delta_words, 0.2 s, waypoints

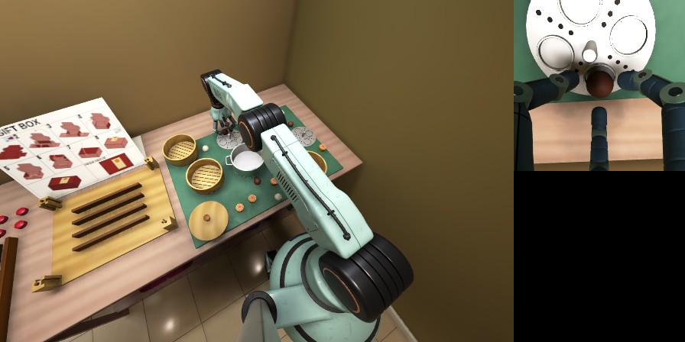R -164 654 607, 0 100 0, -100 0 9, 43, tips 0 -31 146, 25 15 146, -25 14 146. Base. Camera 704, 0 87 49, 100 0 0

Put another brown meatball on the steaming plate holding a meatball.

R right 27 up 27 away 5 tipaway 0 open 8t500498500i505502500m495503500 B500500500
